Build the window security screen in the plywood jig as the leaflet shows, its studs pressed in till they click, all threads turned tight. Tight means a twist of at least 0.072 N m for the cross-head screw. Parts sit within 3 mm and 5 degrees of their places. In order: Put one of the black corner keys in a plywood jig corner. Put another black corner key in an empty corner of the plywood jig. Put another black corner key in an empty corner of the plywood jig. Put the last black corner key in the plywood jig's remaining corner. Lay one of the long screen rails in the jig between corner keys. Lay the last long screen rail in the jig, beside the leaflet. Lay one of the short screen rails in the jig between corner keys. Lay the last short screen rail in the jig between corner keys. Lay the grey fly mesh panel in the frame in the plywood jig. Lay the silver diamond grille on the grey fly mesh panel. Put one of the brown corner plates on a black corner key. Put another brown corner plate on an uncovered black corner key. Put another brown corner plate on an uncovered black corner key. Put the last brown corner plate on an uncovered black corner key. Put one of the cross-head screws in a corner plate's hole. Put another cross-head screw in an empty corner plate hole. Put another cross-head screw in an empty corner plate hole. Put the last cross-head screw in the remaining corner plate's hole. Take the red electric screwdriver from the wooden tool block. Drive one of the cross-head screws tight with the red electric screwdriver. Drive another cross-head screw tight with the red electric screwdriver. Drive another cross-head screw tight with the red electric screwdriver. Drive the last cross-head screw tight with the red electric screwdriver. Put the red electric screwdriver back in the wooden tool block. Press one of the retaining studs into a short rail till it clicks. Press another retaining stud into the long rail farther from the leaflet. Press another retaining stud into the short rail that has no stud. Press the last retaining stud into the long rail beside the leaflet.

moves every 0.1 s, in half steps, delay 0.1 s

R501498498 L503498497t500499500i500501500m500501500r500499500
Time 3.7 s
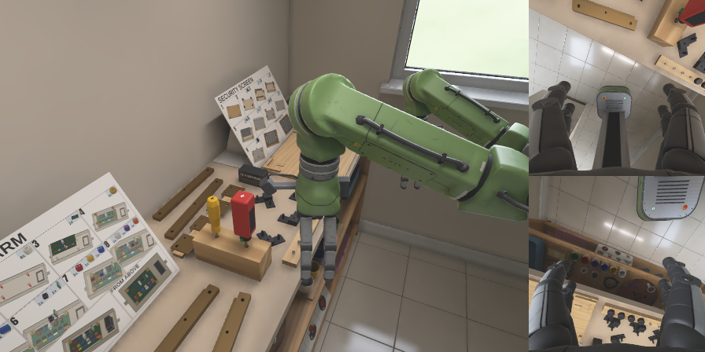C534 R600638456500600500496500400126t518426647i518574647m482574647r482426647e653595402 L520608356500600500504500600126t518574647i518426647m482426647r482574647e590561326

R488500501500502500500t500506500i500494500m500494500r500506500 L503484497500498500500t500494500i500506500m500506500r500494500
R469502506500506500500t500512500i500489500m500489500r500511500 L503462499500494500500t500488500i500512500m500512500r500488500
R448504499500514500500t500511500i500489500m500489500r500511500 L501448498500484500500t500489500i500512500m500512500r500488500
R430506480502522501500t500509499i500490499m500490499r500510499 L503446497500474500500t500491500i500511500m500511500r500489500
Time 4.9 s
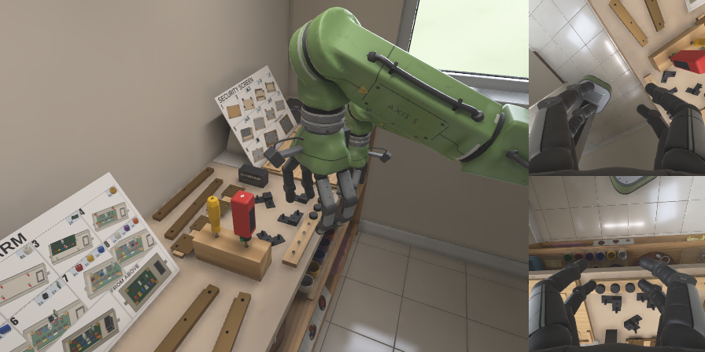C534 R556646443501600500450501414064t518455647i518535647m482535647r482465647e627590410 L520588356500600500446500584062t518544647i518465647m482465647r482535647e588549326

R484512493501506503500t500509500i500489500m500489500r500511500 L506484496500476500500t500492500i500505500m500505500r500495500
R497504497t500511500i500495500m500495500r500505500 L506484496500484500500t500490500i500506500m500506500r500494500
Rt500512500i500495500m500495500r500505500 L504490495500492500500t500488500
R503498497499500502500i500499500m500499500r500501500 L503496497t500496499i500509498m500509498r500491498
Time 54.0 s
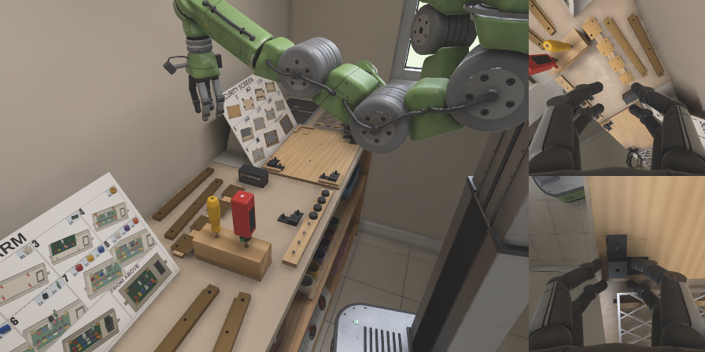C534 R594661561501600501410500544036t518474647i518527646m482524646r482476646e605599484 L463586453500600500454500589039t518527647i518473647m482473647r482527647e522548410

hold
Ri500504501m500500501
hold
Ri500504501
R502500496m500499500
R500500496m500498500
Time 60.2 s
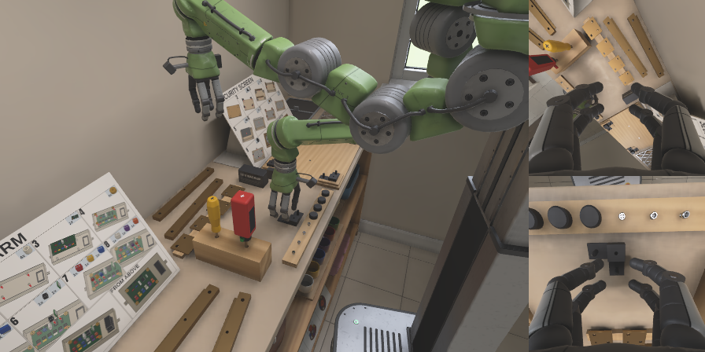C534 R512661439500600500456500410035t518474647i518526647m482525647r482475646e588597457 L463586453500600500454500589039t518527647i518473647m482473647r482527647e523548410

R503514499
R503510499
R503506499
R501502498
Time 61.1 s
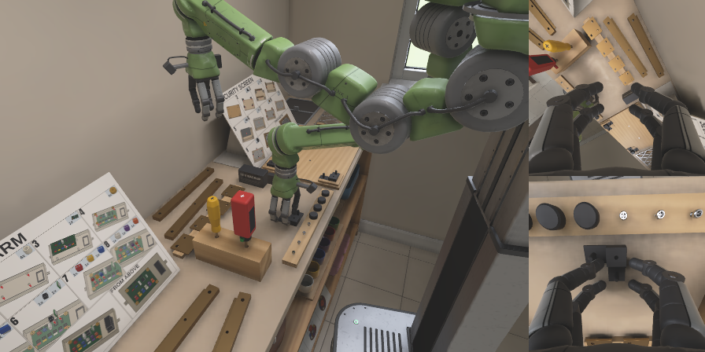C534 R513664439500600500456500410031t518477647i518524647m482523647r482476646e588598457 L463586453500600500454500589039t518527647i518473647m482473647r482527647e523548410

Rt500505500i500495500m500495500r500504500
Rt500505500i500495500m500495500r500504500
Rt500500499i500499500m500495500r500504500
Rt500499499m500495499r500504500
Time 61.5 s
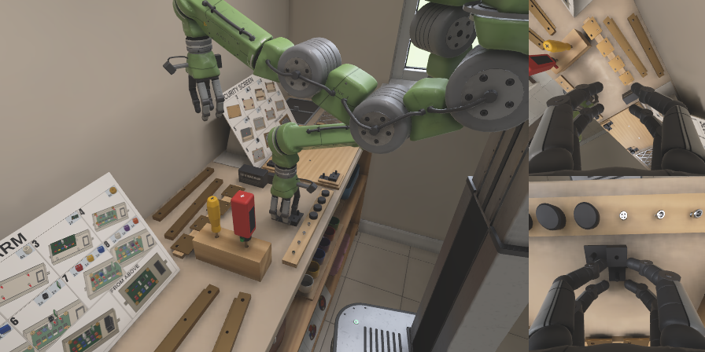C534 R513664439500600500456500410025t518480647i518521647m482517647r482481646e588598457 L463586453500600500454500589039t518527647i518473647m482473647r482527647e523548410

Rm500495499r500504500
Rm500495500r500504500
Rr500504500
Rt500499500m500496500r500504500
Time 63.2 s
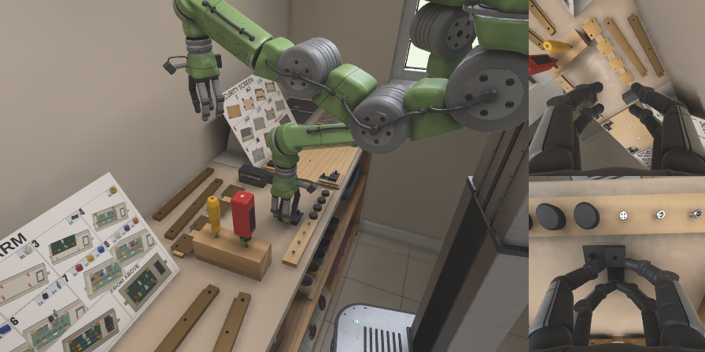C534 R513664439500600500456500410022t518479646i518518646m482504646r482494646e588598457 L463586453500600500454500589039t518527647i518473647m482473647r482527647e523548410

hold
hold
R501486498
R502472501500502500500
R504462506500504500500
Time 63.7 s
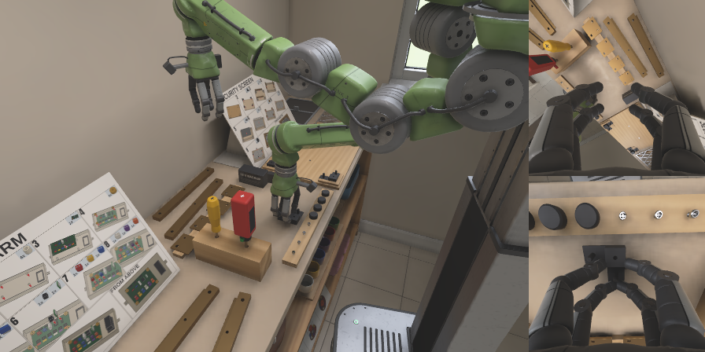C534 R512661439500600500456500410022t518480646i518518646m482504646r482494646e588597457 L463586453500600500454500589039t518527647i518473647m482473647r482527647e523548410

R505458513500508500500
R508466530500520500500e506496507
R514476546501530498500e512506512 Le497498501
R515484555501534498500
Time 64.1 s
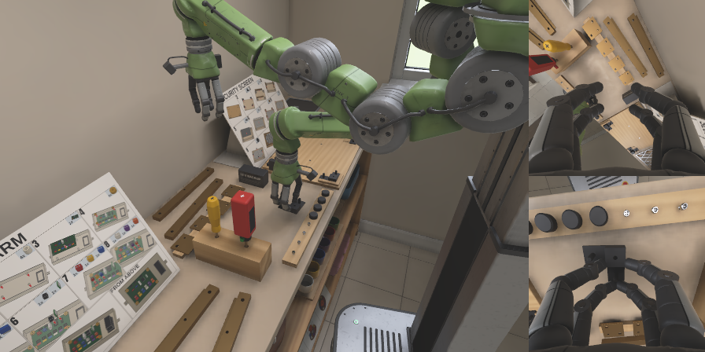C534 R514655445500600500444500417022t518480646i518518646m482504646r482494646e590596459 L463586453500600500454500589039t518527647i518473647m482473647r482527647e523548410

R514486557500536500500
R513490559500538500500
R511492558501538498500
R505492557501538498500
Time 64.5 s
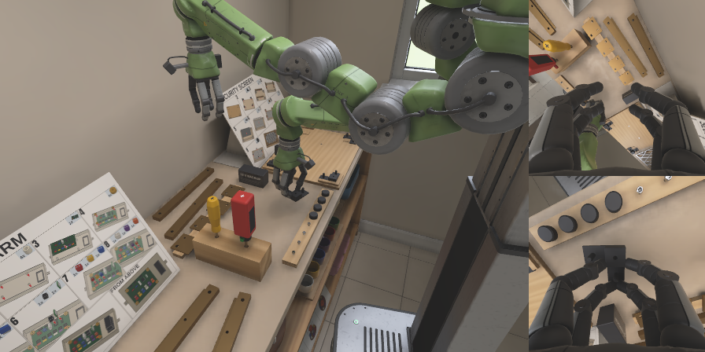C534 R516652458500600499423499436022t518480646i518518646m482504646r482494646e594594462 L463586453500600500454500589039t518527647i518473647m482473647r482527647e523547410

R502492558502538501500
R502492560502538501500
R503494561503536499500
R503494563503536499500
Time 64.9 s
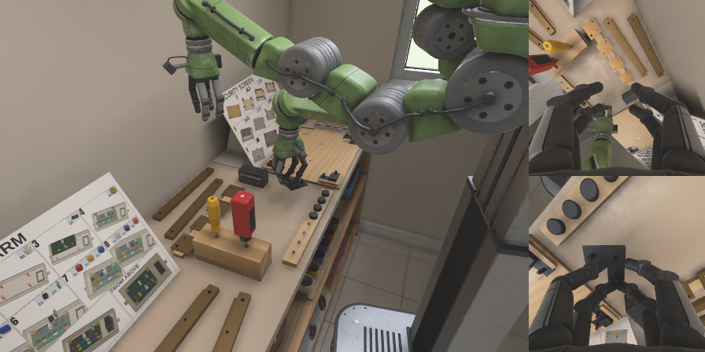C534 R516651472500600500408500460022t518480646i518518646m482504646r482494646e593593464 L463586453500600500454500589039t518527647i518473647m482473647r482527647e523547410

R504492563502538501500
R510494561500538500500
R514494561500536500500
R517494560502536501500
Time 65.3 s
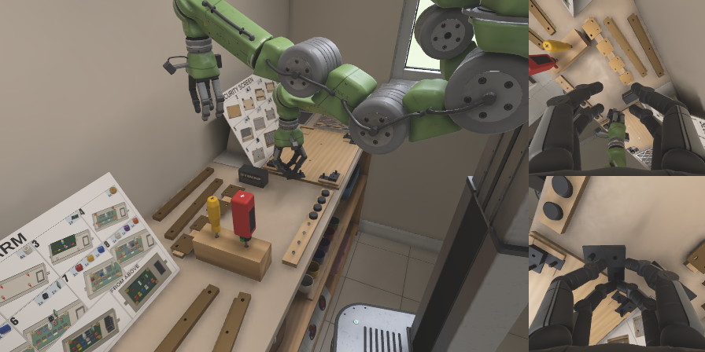C534 R518650486500600499401500487022t518480646i518518646m482504646r482494646e593592466 L463586453500600500454500589039t518527647i518473647m482473647r482527647e523547410

R519496559502538501500
R521496560502538501500
R521496560503536499500
R520496557501536498500
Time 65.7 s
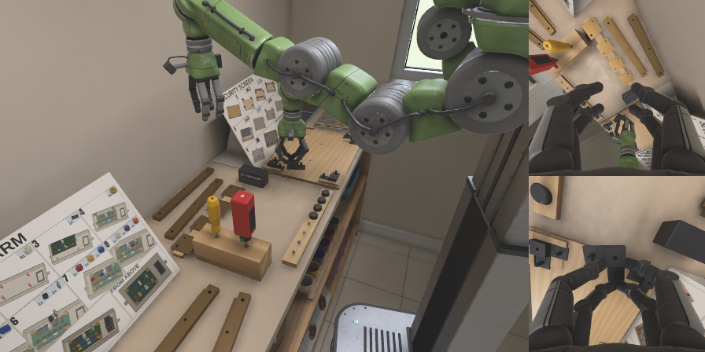C534 R522649499500600500401500516022t518480646i518518646m482504646r482494646e593591469 L463586453500600500454500589039t518527647i518473647m482473647r482527647e523547410

R521496556500538500500
R524494555502538501500
R526494555502536501500
R526496554502536501500
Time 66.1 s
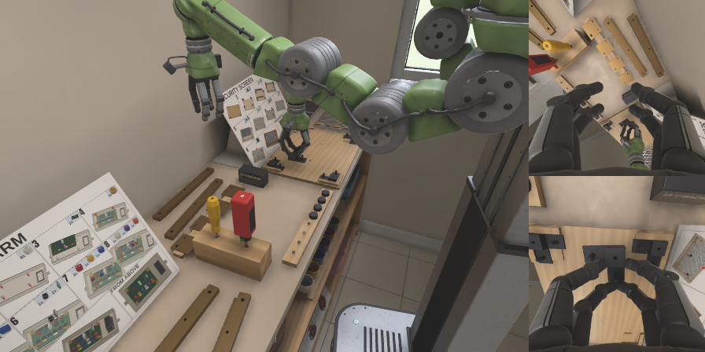C534 R526649512500600499410500543022t518480646i518518646m482504646r482494646e593590472 L463586453500600500454500589039t518527647i518473647m482473647r482527647e523547410

R527498552501538498500
R525498551501538498500
R523496552502538501500
R523496552502538501500
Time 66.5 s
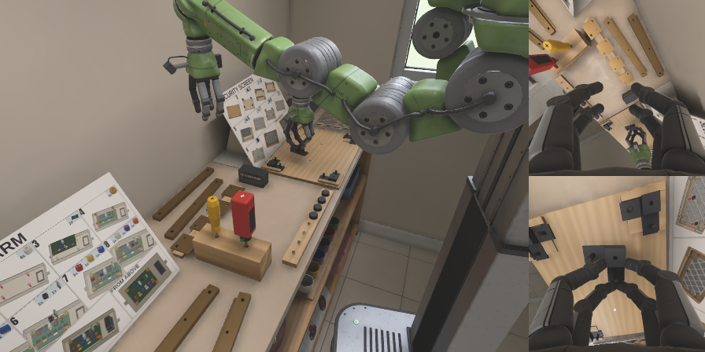C534 R532649524500600499425500567022t518480646i518518646m482504646r482494646e592589475 L463586453500600500454500589039t518527647i518473647m482473647r482527647e523547410

R523496552502536501500
R522496554503536499500
R520498553501538498500
R519498555500538500500
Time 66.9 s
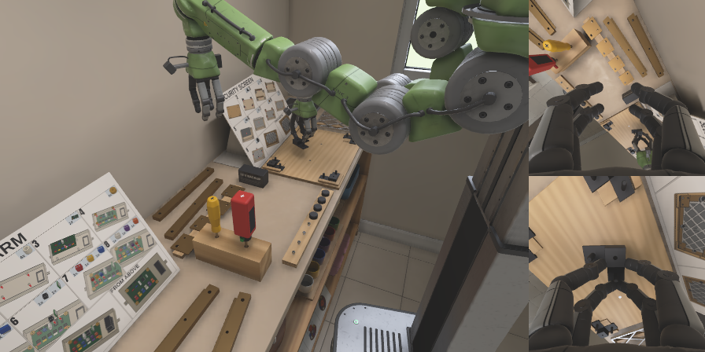C534 R536649536500600500447501585022t518480646i518518646m482504646r482494646e590587481 L463586453500600500454500589039t518527647i518473647m482473647r482527647e523547410

R517498556502536501500
R517498556502536501500
R517498556502538501500
R517498556502538501500
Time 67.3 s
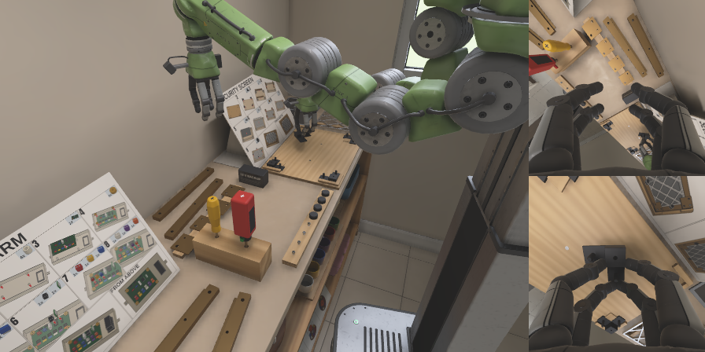C534 R539649549500600499473501596022t518480646i518518646m482504646r482494646e587586488 L463586453500600500454500589039t518527647i518473647m482473647r482527647e523547410

R517498556503536499500
R517498556503536499500
R517498556502538501500
R517500556502538501500
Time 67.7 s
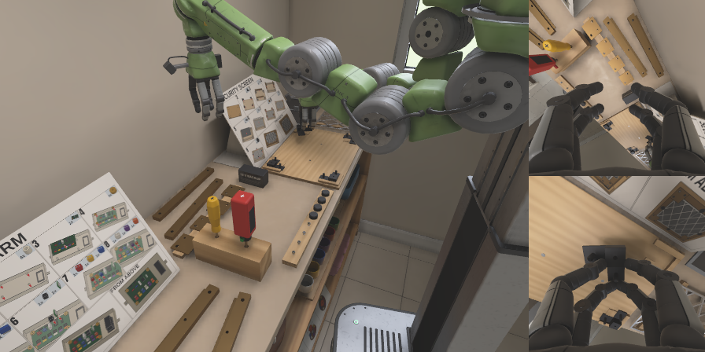C534 R542649562500600500501500600022t518480646i518518646m482504646r482494646e585584497 L463586453500600500454500589039t518527647i518473647m482473647r482527647e523547410

R517500556502538501500
R517502556502536501500
R515502555502536501500
R515504550502534501500
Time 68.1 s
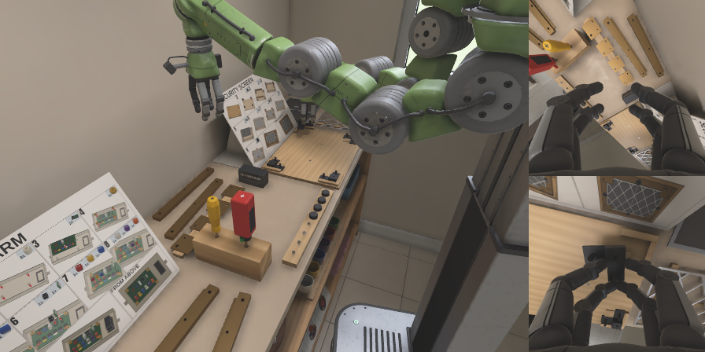C534 R545650575500600499529501596022t518480646i518518646m482504646r482494646e583581507 L463586453500600500454500589039t518527647i518473647m482473647r482527647e523547410

R512504541503528499500
R509502524503516499500
R504498506502506501500
hold
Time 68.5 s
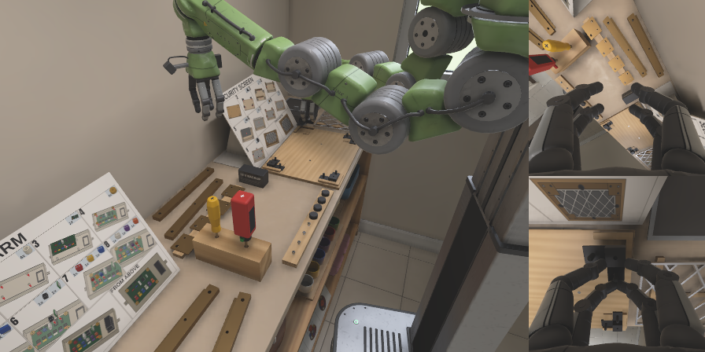C534 R547651581500600500542500591022t518480646i518518646m482504646r482494646e582579512 L463586453500600500454500589039t518527647i518473647m482473647r482527647e523547410

hold
Ri500476490
hold
R500498496
hold
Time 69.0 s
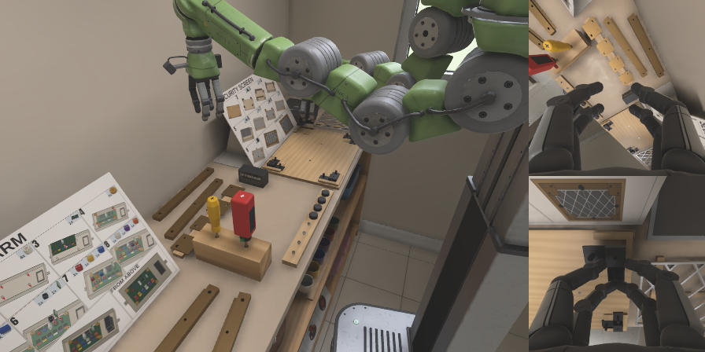C534 R547651581500600500542500591022t518480646i518518646m482504646r482494646e582579512 L463586453500600500454500589039t518527647i518473647m482473647r482527647e523547410

hold
R502496496
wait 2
R504508502500502500500
R504514506500506500500
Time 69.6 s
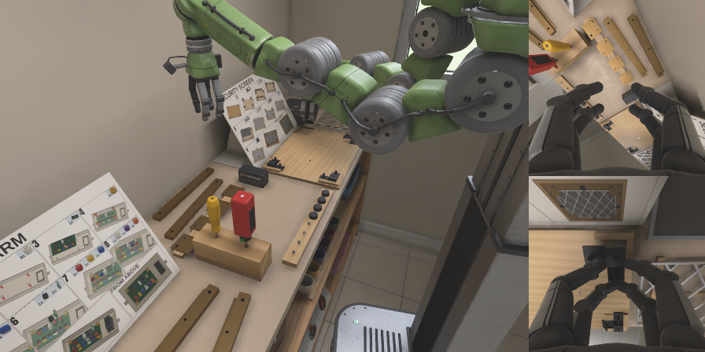C534 R547651581500600500542500591022t518480646i518518646m482504646r482494646e582579512 L463586453500600500454500589039t518527647i518473647m482473647r482527647e523547410

R503510503
hold
hold
hold
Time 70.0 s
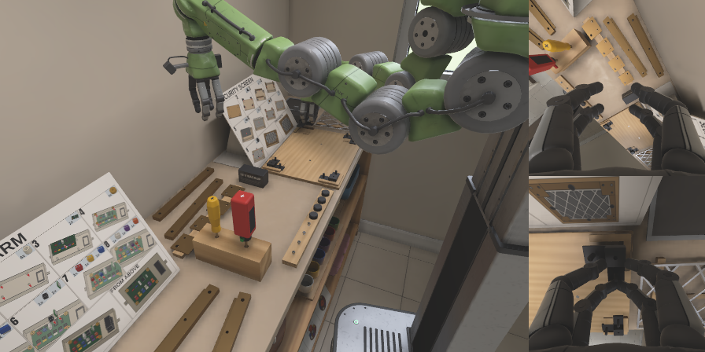C534 R547653582500600500544500590022t518480646i518518646m482504646r482494646e582580513 L463586453500600500454500589039t518527647i518473647m482473647r482527647e523547410

hold
hold
hold
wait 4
R504516495
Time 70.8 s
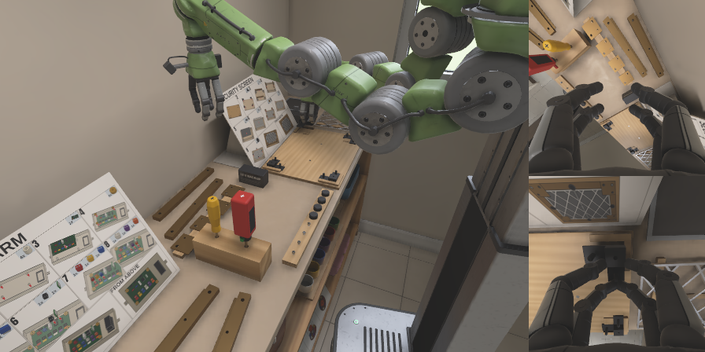C534 R547653582500600500544500590022t518480646i518518646m482504646r482494646e582580513 L463586453500600500454500589039t518527647i518473647m482473647r482527647e523547410

R505534494501498503500
R505534494
R503520497
R502510496
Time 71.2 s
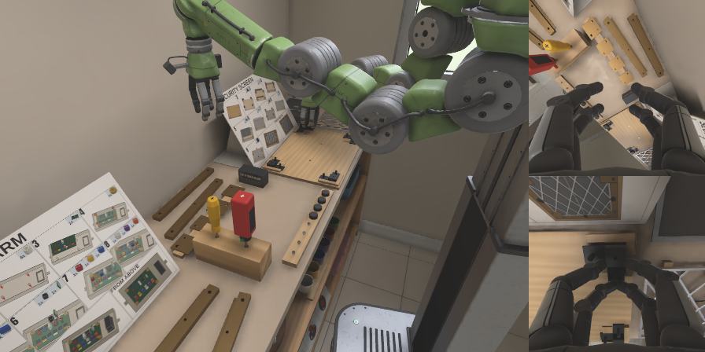C534 R548660581499600500543500590022t518480646i518518646m482504646r482494646e583583513 L463586453500600500454500589039t518527647i518473647m482473647r482527647e523547410

hold
R501498498
R501496503
R501496503
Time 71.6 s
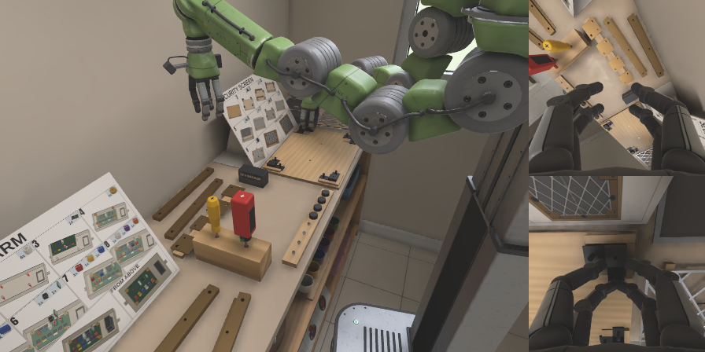C534 R547661582499600500543500590022t518480646i518518646m482504646r482494646e582583513 L463586453500600500454500589039t518527647i518473647m482473647r482527647e523547410

R499498502
R500500500
R500500500
R503502499
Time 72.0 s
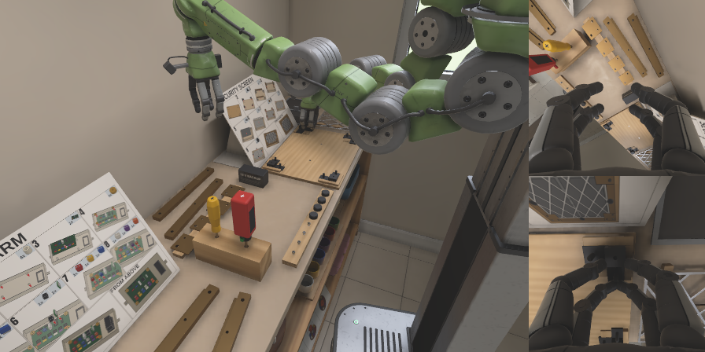C534 R547661582499600500543500590022t518479646i518517646m482504646r482494646e582583514 L463586453500600500454500589039t518527647i518473647m482473647r482527647e523547410

R503502497
R504502495
R502502495
hold
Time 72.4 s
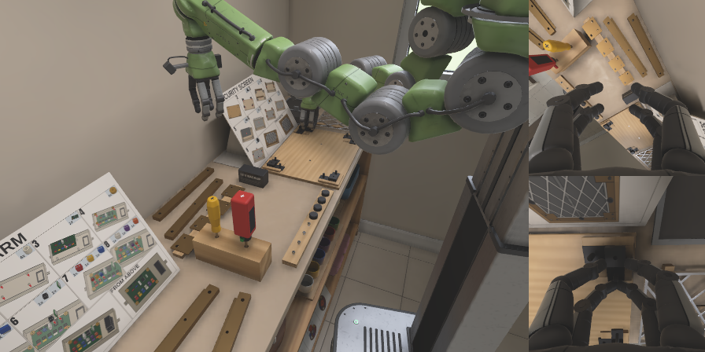C534 R547661582499600501543500590022t518480646i518518646m482504646r482494646e582583514 L463586453500600500454500589039t518527647i518473647m482473647r482527647e523547410

hold
Rt500509497i500488496m500487494r500514494
Rt500499500i500499500m500499500r500501500
Ri500501500m500501500r500499500
Rt500499500i500502500m500501500r500499500
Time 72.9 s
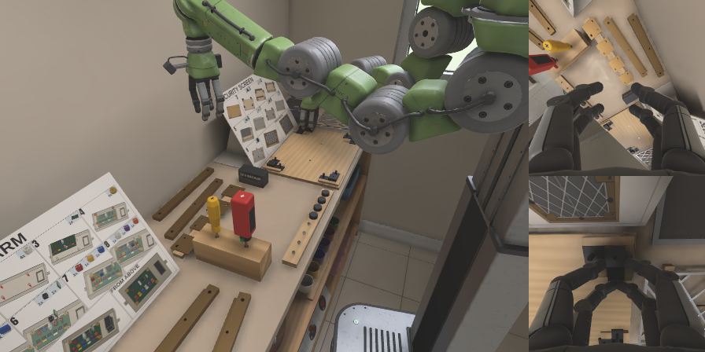C534 R547661582499600501543500590024t518477646i518518646m482505647r482493647e582583513 L463586453500600500454500589039t518527647i518473647m482473647r482527647e523547410

Rt500499499i500503500m500501499r500498499
Rt500498499i500504500m500502499r500498499
Rt500494500i500508501m500510500r500490500
Ri500509502m500515501r500485501
Rt500497501i500510502m500515501
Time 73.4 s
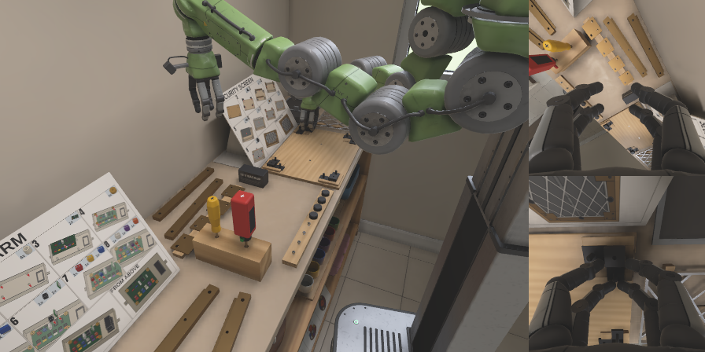C534 R547661582499600501543500590033t518472646i518521645m482513646r482484646e582583513 L463586453500600500454500589039t518527647i518473647m482473647r482527647e523547410

Rt500501501i500510502m500513501r500492500
Rm500512501
R503504499t500502500i500506501m500510501
Rt500502500i500498500m500509501
